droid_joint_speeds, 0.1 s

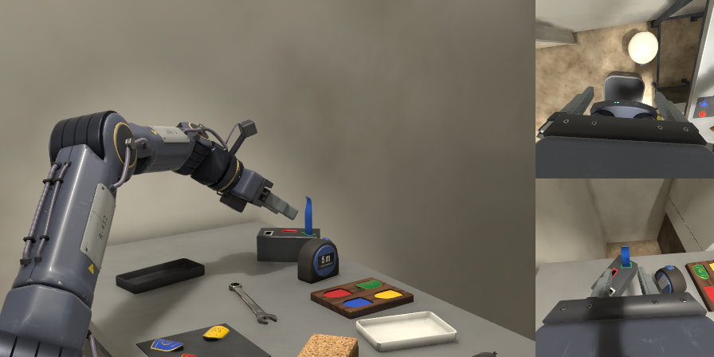R joints 7 48 -39 47 -39 48 68, 604 -659 101, 16 -80 -58, -98 -21 2, 46. L joints -38 31 1 54 -17 107 36, 445 25 254, 0 0 -100, 0 -100 0, 110. Torso joints 328. Base. Camera -755 -216 464, 93 -29 -21, -30 -95 -2

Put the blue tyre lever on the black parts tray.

[0.03, 0.02, 0.01, -0.03, 0.01, -0.01, -0.01, 0.58, 0.00, 0.00, 0.00, 0.00, 0.00, 0.00, 0.00, 0.00, 0.000, 0.000, 0.000, 0.00]
